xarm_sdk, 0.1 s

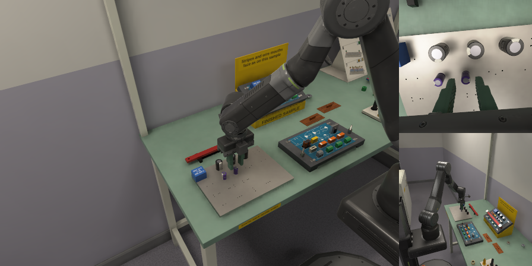R 442 310 46, 0 0 -100, -1 -100 0, 30. Base. Camera -99 684 693, 72 -33 -61, -48 -88 -8
arm.set_servo_cartesian([442.1, 309.9, 46.4, -179.9, 0.1, -0.6])
arm.set_gripper_position(232)
base.move(0.0, 0.0, 0.0)

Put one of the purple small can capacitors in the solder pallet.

arm.set_servo_cartesian([441.2, 309.7, 34.7, -180.0, 0.1, -0.6])
base.move(0.0, 0.1, 0.0)
